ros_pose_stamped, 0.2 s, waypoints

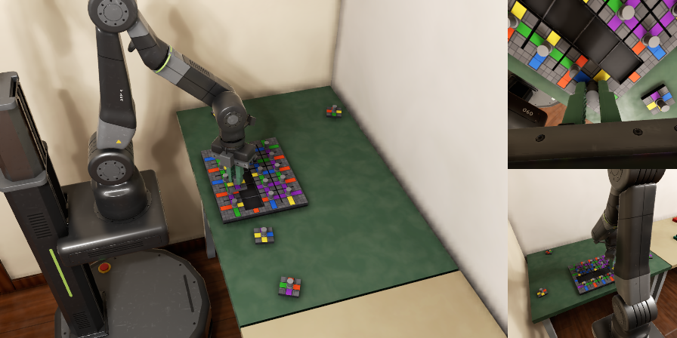R 377 -97 91, 3 -5 -100, 72 -69 6, 14. Base. Camera 143 -1078 1079, 20 70 -69, 96 -28 0
pose: {position: {x: 0.3769, y: -0.0973, z: 0.0910}, orientation: {x: 0.919, y: 0.393, z: 0.006, w: 0.028}}
gripper: {position: 0.0140}
base: {forward: 0.0000, left: 0.0000, turn_left: 0.000}

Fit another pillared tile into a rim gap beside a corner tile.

pose: {position: {x: 0.3883, y: -0.0444, z: 0.0908}, orientation: {x: 0.919, y: 0.393, z: 0.012, w: 0.029}}
gripper: {position: 0.0092}
base: {forward: -0.0001, left: 0.0000, turn_left: 0.000}
